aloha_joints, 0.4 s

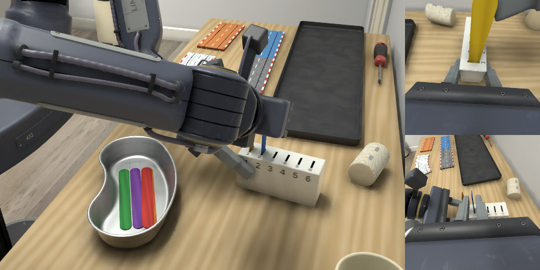R joints 30 57 43 75 6 52 -91, 601 -79 147, 12 86 -50, 99 -14 0, 12. L joints -34 63 -6 100 -136 39 -34, 585 -57 41, 82 -12 -56, -14 -99 0, 44. Torso joints 466. Camera 687 -674 494, -24 80 -54, 96 29 0
[-0.602, 1.101, -0.108, 1.751, -2.365, 0.685, -0.588, 0.40, 0.521, 0.992, 0.755, 1.308, 0.107, 0.904, -1.596, 0.11, 0.466]

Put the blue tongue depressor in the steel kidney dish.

[-0.602, 1.101, -0.108, 1.751, -2.365, 0.686, -0.588, 0.31, 0.504, 1.008, 0.750, 1.308, 0.103, 0.880, -1.593, 0.11, 0.466]
